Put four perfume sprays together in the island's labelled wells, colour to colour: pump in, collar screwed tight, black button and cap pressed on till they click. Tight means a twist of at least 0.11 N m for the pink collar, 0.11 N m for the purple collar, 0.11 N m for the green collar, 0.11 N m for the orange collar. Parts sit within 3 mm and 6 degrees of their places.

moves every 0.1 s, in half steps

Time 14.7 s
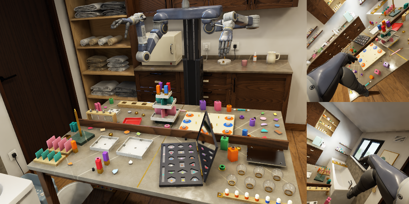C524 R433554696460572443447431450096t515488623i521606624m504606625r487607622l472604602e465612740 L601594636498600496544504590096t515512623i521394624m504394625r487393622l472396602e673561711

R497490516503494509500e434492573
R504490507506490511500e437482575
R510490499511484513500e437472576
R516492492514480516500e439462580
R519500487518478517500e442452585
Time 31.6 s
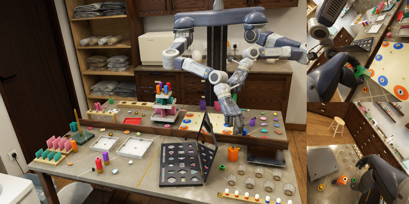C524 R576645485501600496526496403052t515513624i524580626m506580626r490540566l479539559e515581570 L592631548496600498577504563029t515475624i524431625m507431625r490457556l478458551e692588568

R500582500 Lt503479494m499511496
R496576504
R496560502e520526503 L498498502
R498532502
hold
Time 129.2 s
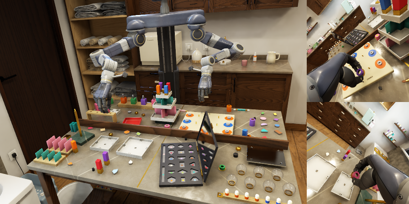C524 R421631541498600496463495407018t515527624i524559625m506561626r490542556l478541551e402584642 L558654597499600497536504593018t515471624i523438625m506439624r490457556l478459551e633603671

B449513426
R504498502 B447513424
B448513424
B449513427
B452512431
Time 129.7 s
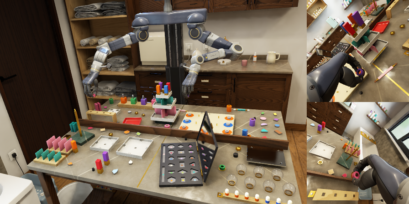C524 R391631602497600496438495421018t515527624i524559625m506561626r490542556l478541551e400584703 L538654617498600497561504579018t515471624i523438625m506439624r490457556l478459551e630603666

B456510437
B462509445
B469507455
B476505466
B484503478
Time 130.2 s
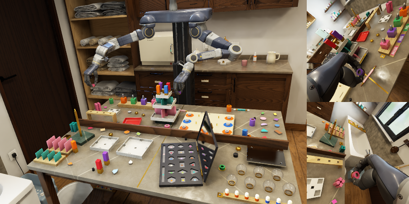C524 R381631645497600497425495434018t515527624i524559625m506561626r490542556l478541551e409584745 L528654633497600497575504566018t515471624i523438625m506439624r490457556l478459551e627603664

B493501490
hold
hold
hold
hold
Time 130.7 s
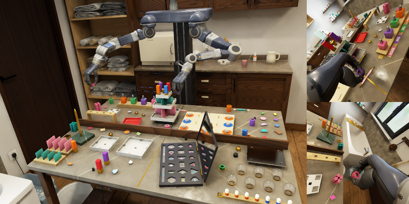C524 R379632650497600497423496436018t515527624i524559625m506561626r490542556l478541551e410584748 L526654634497600498576504564018t515471624i523438625m506439624r490457556l478459551e627603663

hold
R504496505 Le499488487
Ri499495499r500501499l500501500 Le500460465
Le498436449
Le494426444
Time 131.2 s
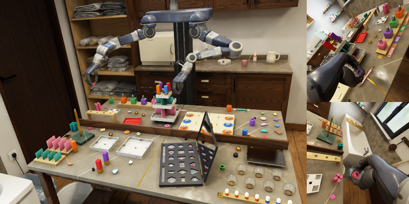C524 R380631651496600497423495436018t515527624i524559626m506561626r490543556l478542551e410584748 L527654635497600498576504564018t515471624i523438625m506439624r490457556l478459551e627595658

Le488424446
Le481428451
Le476428454
Le471432458
Le469438463
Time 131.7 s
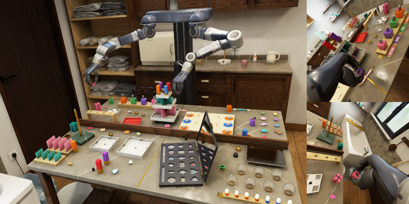C524 R380631651496600497423495436018t515527624i524559626m506561626r490543556l478542551e410584749 L527654635497600498577504564018t515471624i523438625m506439624r490457556l478459551e622575645

hold
Le487486490
hold
hold
hold
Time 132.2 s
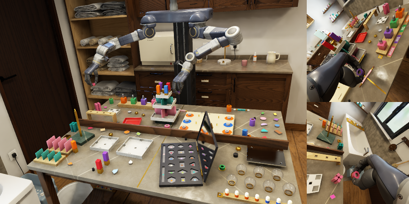C524 R380632651496600497423495436018t515527624i524559626m506561626r490543556l478542551e410584749 L527654635497600498576504564018t515471624i523438625m506439624r490457556l478459551e620570642

L479498507500494500500
L453496513500488500500
L431496521500484500500
L415494525500480500500e397560457
L406492529500478500500
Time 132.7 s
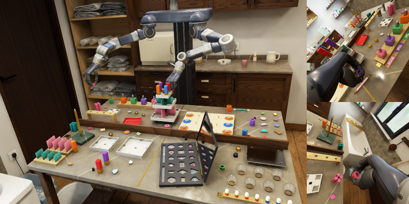C524 R380631651496600497423495436018t515527624i524559626m506561626r490543556l478542551e410584748 L512653639497600498568504573018t515471624i523438625m506439624r490457556l478459551e605581635

L404492530500476500500
L405492532500476500500e365548484
L405492532500476500500e363536495
L404492530500476500500e366528507
L406494529500478500500t502488497i499509497m500502500e373522519
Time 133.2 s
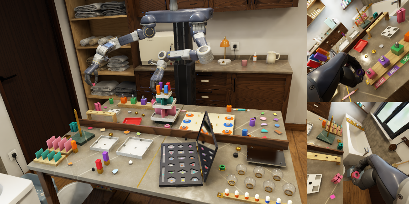C524 R380632651496600497423495436018t515527624i524559626m506561626r490543556l478542551e410584749 L486651646498600498550503587018t515471624i523438625m506439624r490457556l478459551e569594632

L408492528500478500500e379512528
R503498501 L414494528500478500500e390506534
L436504523501484502500t503487497i499510497m500504499e421504529
L461516515499492503500e455508521
L484512504t502488497i499509497m500503499
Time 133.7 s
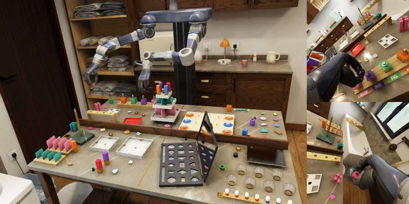C524 R379632651497600497423496436018t515527624i524559626m506561626r490543556l478542551e410584749 L466651652499600499535502594017t515471624i524438625m506439625r490457556l478459551e544596639

hold
L504498500500500500500
hold
hold
hold
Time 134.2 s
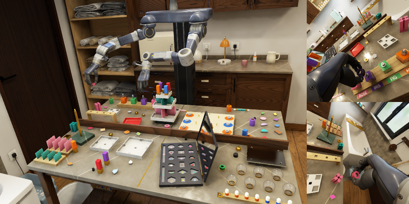C524 R380632651496600497423495436018t515527624i524559626m506561626r490543556l478542551e410584749 L465653653499600498535502594017t515471624i524438625m506439625r490457556l478459551e543597640

hold
hold
L504498498
hold
hold
hold
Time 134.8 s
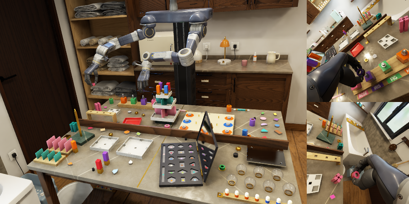C524 R380632651496600497423495436018t515527624i524559626m506561626r490543556l478542551e410584749 L465653652499600498535502594017t515471624i524438625m506439625r490457556l478459551e543596639

L503512501
L503524501499500498500
L503528503
L503528503
L504528500
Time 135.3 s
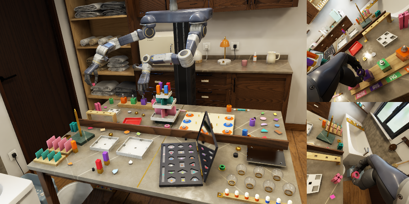C524 R380632651496600497423495436018t515527624i524559626m506561626r490543556l478542551e410584749 L465658652500600498535502594017t515471624i524438625m506439625r490457556l478459551e543599641

L504526500
L503516501
hold
hold
hold
L504502500
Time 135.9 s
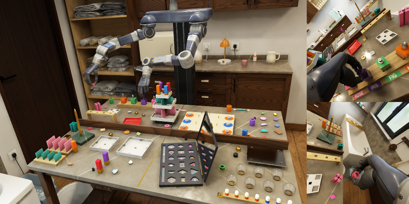C524 R380632651496600497423495436018t515527624i524559626m506561626r490543556l478542551e410584749 L465662652500600498535502594017t515471624i524438625m506439625r490457556l478459551e543601642

L504504500
Rt500513497i499494498 L504506500e497496499
L503506501
L503506501
L503506501500508500500
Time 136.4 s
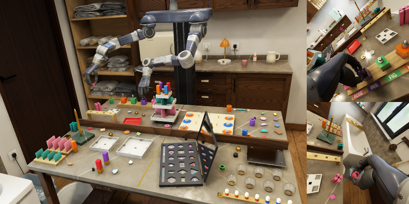C524 R380632651496600497423495436018t514527624i524559626m506561626r490543556l478542551e410584749 L465664652500600498535502594017t515471624i524438625m506439625r490457556l478459551e543601642

L503504501500546500500
L503502501500586500500e566466457
L504500500501606502500t503487497i498510497m500503499
Rt503513497 L504500500501606502500t503485496m500504499e562436456
L503500501501588502500t502483495i498511496m500505498
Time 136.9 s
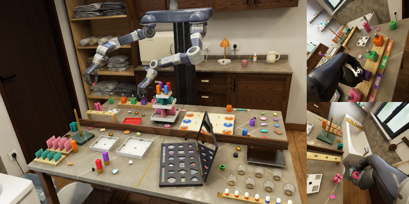C524 R380632651496600497423495436018t514527624i524559626m506561626r490543556l478542551e410584749 L465665652498600498589502546017t516471625i524438625m506440625r490457556l478459551e558591632

L503500503500570500500i498512496e503426477
L503502503502564499500
L503500501501548502500
L502500499501522502500
L503498501500506500500t501488497i498510497m500502500
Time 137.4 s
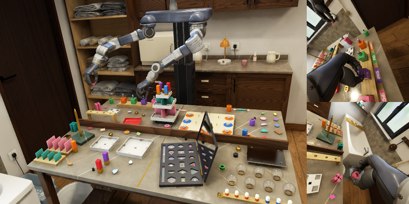C524 R379632651497600497423495436018t515527625i524559626m506561626r490543556l478542551e410584749 L465665652497600499600503499017t516471624i524438625m506440625r490457556l478459551e556574629

L503498501
Lm500502499
Lt500493498i499506498m500501499
L502498504t500499500i500501500m500500499
L502498506t500501500i500499500m500499500
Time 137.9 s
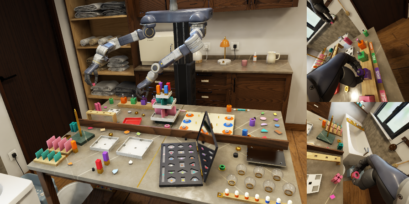C524 R380632651496600497423495436018t515527625i524559626m506561626r490543556l478542551e410584749 L465665652497600499600503498019t516472625i524437626m506439625r490457556l478459551e555573629

Lt500502500i500497500m500497500
L504500505500490500500t500503500i500496500m500496501
L504500505502466499500t500506500i500493500m500491500r500501502l500501501
L503498501500446500500t500505500i500495500m500493500r500502504l500501503e522576510
L502498499498438501500t499502500r500501503l501502506
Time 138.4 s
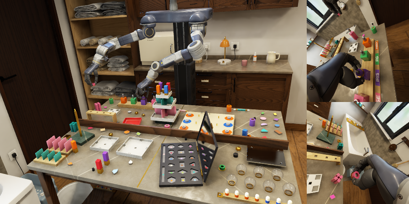C524 R380632651496600497423495436018t515527625i524559626m506561626r490543556l478542551e410584749 L465665653498600499596502526033t516478625i524430626m506430625r490459558l478460553e559584630

L500498500498422501500r500501506e483572527
L500498500500404500500l500500503
L501498502500394500500l500500503e429558548
L501500502500390500500r500500502
L501500502497390499500r500500502e407534563
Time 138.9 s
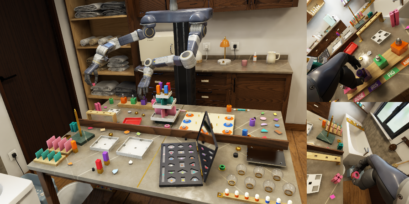C524 R380632651496600497423495436018t515527625i524559626m506561626r490543556l478542551e410584749 L465664652499600498536502593033t515477625i524430626m506430625r490459564l478461558e547601640

L503500501499392498500r500500502l500500501
L501500502499392498500e412510570
L503500503499392498500r500501501
L503498501500392500500
L503500501500392500500t500496500i500503500m500502500e427478568
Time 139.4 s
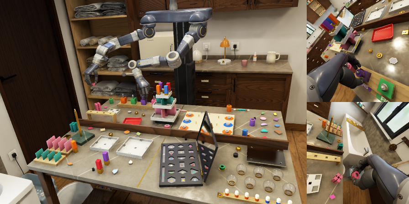C524 R380632651496600497423495436018t515527625i524559626m506561626r490543556l478542551e410584748 L465665652502600499439502579033t515477625i524430626m506430625r490460566l478461559e525604659

L503498501500406500500t500493500i500506500m500505500
L502496499500422500500
L504498498500430500500t500494500i500506500m500505500
L506498499500450500500t500495500i500506500m500505500
L507498501500478500500t500499500i500506500m500501500
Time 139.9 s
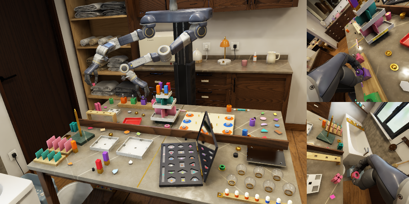C524 R380632651496600497423495436018t515527625i524559626m506561626r490543556l478542551e410584748 L465665653503600500404503527019t515471625i524438626m506435626r490460566l478461559e510596673

Lt501495498i500502499m500502499
Lt502488496i499504498m500504498r500499498l501500499
L504500498498520501500t502482494i499506497m500507497r500500497l501499497
L504500498498546501500t502487496i499506498m500506498
L505498502500564500500t501488497r500500497
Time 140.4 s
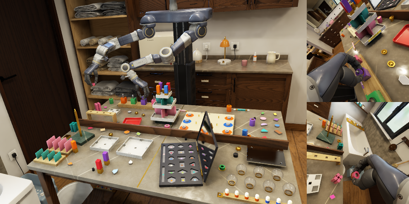C524 R379632651497600497423495436018t515527625i524559626m506561626r490543556l478542551e410584748 L464665652503600499412503548017t516468624i524438625m507435625r490460563l479460556e513599670

L505498502500576500500t501487496i499506498m499507497r500500497l500500498e548528449
L504498500500592500500t500486496i499507498l500500498
L505500502500604500500t500484495i498508498m500508497r500500497l500500498
L503500503500608500500m500508497l500499498e571506433
L503498503500608500500t500484495r500499497l500499498
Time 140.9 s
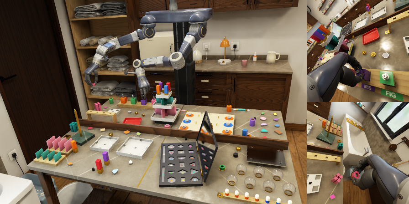C524 R380631651496600497423495436018t515527625i524559626m506561626r490543556l478542551e410584749 L465665652501600497485503599016t516468624i523439625m506436625r490460559l479459553e530605654

L503498503500608500500l500499498e580488433
L503500503501608502500e585478433
L503500501501608502500r499499498l500499498
L503500501500608500500e585460444
L503500501500608500500e574442449
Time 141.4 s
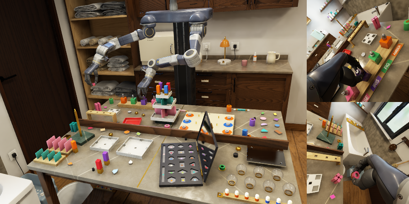C524 R380632651496600497423495436018t515527625i524559626m506561626r490543556l478542551e410584748 L465665653499600497570503572016t516468624i523439625m506436625r490459556l478458551e553598637

L504498498500600500500r500498499
L503498497503580501500e526432469
L501498497503566501500
L501498497501558502500e474410485
L498498496501538502500
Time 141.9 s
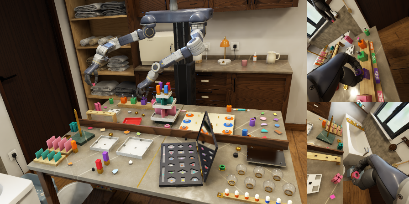C524 R380632651496600497423495436018t515527625i524559626m506561626r490543556l478542551e410584749 L466665653498600499600502501016t516468624i523439625m506436625r490457555l478458551e558578629

hold
Lt499484495
hold
L499498498t499486496i499506498m500507498
Lt500494498i500503499m500503499
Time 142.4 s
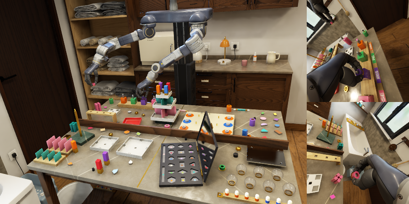C524 R380632651496600497423495436018t515527625i524559626m506561626r490543556l478542551e410584749 L465665653497600500600503498016t515468624i523439625m506435625r490457555l478458551e556574629

Lt500501500i500499500m500499500
Lt500502500i500498500m500498500
Lt500503500i500497500m500497500
L503500503500480500500t500503500i500496500m500496500
L503500503500456500500t500506500i500493500m500495500r500502504l500502503
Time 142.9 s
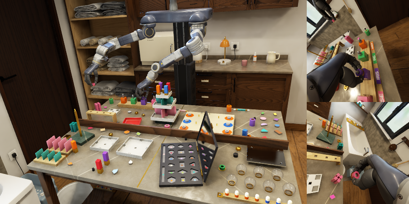C524 R379632651497600497423496436018t515527625i524559626m506561626r490543556l478542551e410584749 L465665653498600500600502509025t515472624i524435625m506431625r490457556l478458551e557577629

L503498501500442500500m500498500l500501503
L502498499498434501500r500502507l501502506
L501498502498416501500l500501502e470570532
L499498503500398500500l501502504
L499498503500392500500r500500502l501501503e420552552
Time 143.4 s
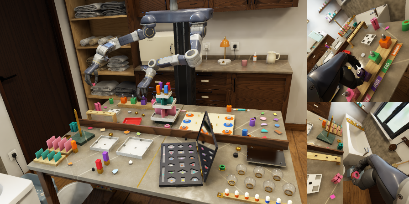C524 R380632651496600497423495436018t515527625i524559626m506561626r490543556l478542551e410584749 L465665653498600499564502577032t515477624i524430625m506430625r490459563l478461557e554598636

L501500502499390498500r500500502l501501503
L501500502497390499500r500500502e406528566
L503500503499392498500r500500502l500500501
L503498501499392498500e414504569
L503500501499392498500
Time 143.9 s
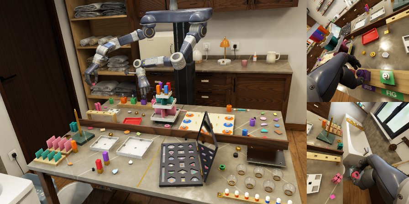C524 R380632651496600497423495436018t515527625i524559626m506561626r490543556l478542551e410584749 L465665652502600498467503594032t515477624i524430625m506430625r490459566l479461559e531605653

L501498502500392500500
L503498501500398500500t500495500i500505500m500505500
L504500500500414500500
Rt501514497i499496499 L504498500500428500500i500505500m500505500
L504498498500436500500t500496500i500506500m500505500
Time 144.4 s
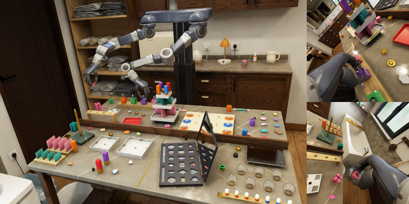C524 R380632651496600497423495436018t515527625i524559626m506561626r490543556l478542551e410584748 L465665653503600500408503539022t515472624i524435626m506435625r490459566l479461559e514600670

L504498500500460500500t500496500i500505500m500505500
L505498502498484501500t500501500i500506500m501500500
Lt500499500i500501500m500501500
L506500499500504500500t500493498i499503499m500504498r500500499
L506500498500528500500t501486496i499505498m500507497r500500497l501500497
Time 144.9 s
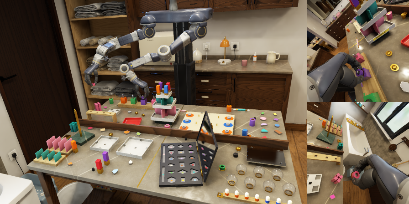C524 R380632651496600497423495436018t515528625i524560626m506561626r490543556l478542551e410584748 L465665653503600500404503528019t515472625i524439626m506436626r490459566l479461559e510596674

L506498499501552502500t501488497i499505498m500506498e537532454
L505498502501564502500t501488497i499505498m500507497r500500497
L505498502500578500500r500500497l501500497
L503498501500594500500i499506498e557524445
L503498501500604500500t501487496m500508497r500500497
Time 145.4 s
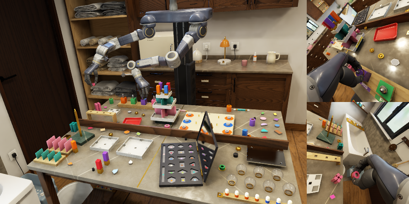C524 R380632651497600497423495436018t515528625i524560626m506561626r490543556l478542551e410584748 L465665652502600498450503587018t516470624i524439625m506437625r490460561l480461555e523604661

L503500503498608501500t501485496i499507498r500500497l500500498e572508435
L503500503501608502500t501484495i499508498m499508497
L503498503500608500500r500499497l500499498e582490432
Rt501513496i499494498m499490495 L503498503500610500500
L503498503500610500500t500484495l500499499e587468439
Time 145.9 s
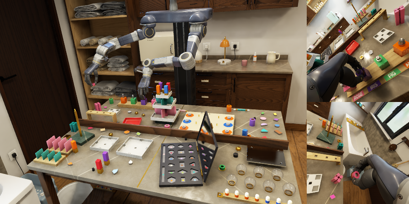C524 R380632651497600497423495436018t515528625i524559626m506561626r490543556l478542551e410584749 L465665653500600497549503587016t516470624i524439626m506437625r490459557l479460552e545604643

L503498501501608502500e582452443
L503498501501608502500i498508497r499499499l500499499
L503498501501596502500e548434460
L502498499503576501500
L502500499502564499500
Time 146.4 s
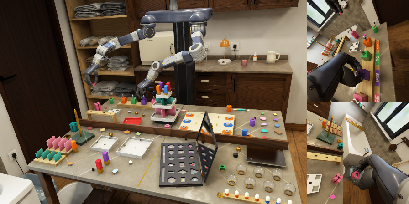C524 R380632651496600497423495436018t515527624i524559626m506561626r490543556l478542551e410584749 L465665653498600498597503524017t516470624i524439625m505437625r490458556l479459551e561588631

L502500499500554500500
L499498498501532502500e477440492
L498498496
hold
hold
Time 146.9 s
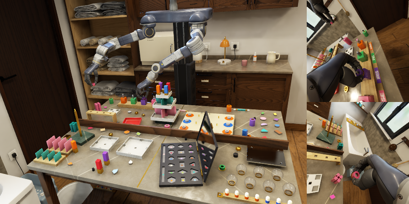C524 R380632651496600497423495436018t515527624i524559626m506561626r490543556l478542551e410584749 L465665653497600499600503498016t515470624i524439625m505437625r490458556l479459551e558577629

Lt500488497i499506498m500506498r500499499l500499500
Lt500496499i500502499m500502499r500499500
Lt500501500i500499500m500499500r500501500l500501500
L503498501500496500500t500502500i500498500m500498500r500501500l500501500
L503500503500476500500t500503500i500497500m500497500
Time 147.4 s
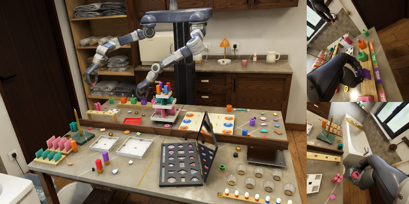C524 R380632651497600497423495436018t515527624i524559626m506561626r490543556l478542551e410584749 L465665653497600499600503502021t515472624i524437625m505435625r490459556l478459551e558577629

L503500503500454500500t500504500i500496500m500496500
L503498501500442500500t500505500i500493500m500495500r500501502l501500501e510572518
L500496500500430500500t500503500r500501506l501501505
L499498503500410500500m501498500r500501505l501501504e464572537
L501500502498396501500e437562546
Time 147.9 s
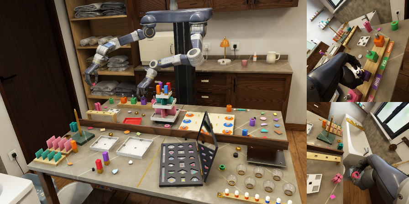C524 R380632651496600497423495436018t515527624i524559626m506561626r490543556l478542551e410584749 L465665653498600499576502565031t515476624i524430625m506430625r490460561l479460555e558597635

L501500502497392499500r500499504l500501504
L500500500499390498500e408536561
L503500501499390498500l500500504
L503498501499392498500r500500502e409512567
Rt500513497m500491496 L503500503500392500500
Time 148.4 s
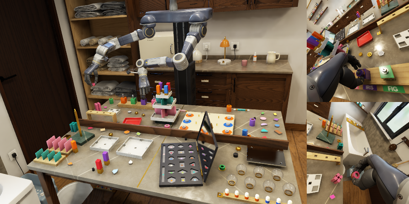C524 R380632651496600497423495436018t515527624i524559626m506561626r490543556l478542551e410584749 L465665652501600498483502599032t515477624i524430625m506430625r490459565l478461559e535606651

L501498502500392500500r500501501
L503500501500392500500e421478569
L503498501500400500500t500496500i500505500m500505500
L503498501500416500500
L504498500500430500500t500496500i500505500m500505500
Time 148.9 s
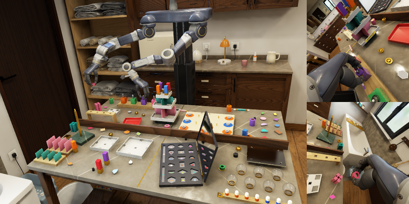C524 R379632651496600497423495436018t514527624i524559626m506561626r490543556l478542551e410584748 L465665653503600499415503553026t515474624i524433625m506434625r490460566l478461560e516601668

L506498498500440500500t500496500i500505500m500505500
L506498499500464500500i500505500m500505500
Lt500501500i500505500m500501500
Lt500499500i500501500m500502499
L504500500500508500500t501492498i499503499m500505498r500500499l501500499
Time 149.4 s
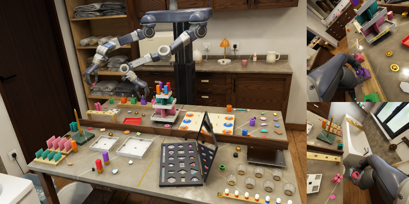C524 R380632651496600497423495436018t514527624i524559626m506561626r490543556l478542551e410584748 L465665653503600500404503527021t515473624i524438626m506437626r490460566l478461560e510596674

L504500498500532500500t501485496i499504498m499507497r500500497l501500497
L504498500500554500500t501487496
L505498502500566500500t501487497i499505498r500500497e546534454
L504498500499580503500i499506498m500508497r500500497l501500498
L504500500501598502500t500487496i499507498m500509496l501500498
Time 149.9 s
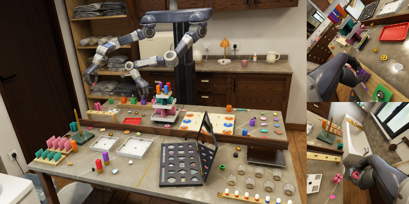C524 R380632651497600497423496436018t514527624i524559626m506561626r490543556l478542551e410584748 L465665652502600499429503571018t516470624i524438625m506437626r490460562l479461556e521604664

L503498503500606500500t500485496i499508498r500500497l500500498e568518436
Rt502513497i498494498 L503498503498608501500m500509496r500500497l500500498
L503500503500608500500l500500498e578496434
L504500505500608500500r500499497l500499498
L503498503500610500500e587476435
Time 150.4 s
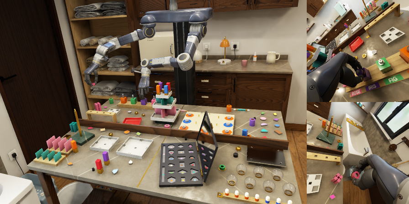C524 R380632651496600497423495436018t514527624i524559626m506561626r490543556l478542551e410584748 L465665653500600497533503594017t516470624i524439625m506438625r490460558l479460553e542606646

L503498501500610500500
L503498501501608502500t500485495r499499499l500499499e583454445
L503498501501606502500
L503498501501592502500e542432460
L503498501503574501500i498508497m500507497r500498499l500499499
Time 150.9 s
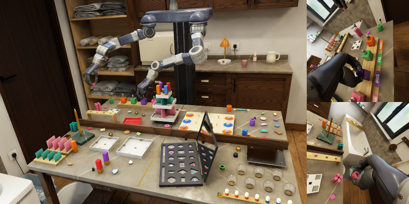C524 R380632651496600497423495436018t514527624i524559626m506561626r490543556l478542551e410584749 L465665653498600498594503534017t516470624i524439625m506438625r490459557l478459552e561593632

L502500499502564499500
L499498498501552502500
L499498498501526502500
Le488480498
L500496500t499490497i499506498m500505498
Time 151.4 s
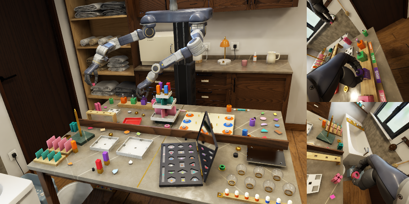C524 R380632651496600497423495436018t514527624i524559626m506561626r490543556l478542551e410584749 L465665653497600499600503498017t516470624i524438625m506438625r490457556l478458551e559579629

Lm500505499
hold
Lt499490497
hold
hold
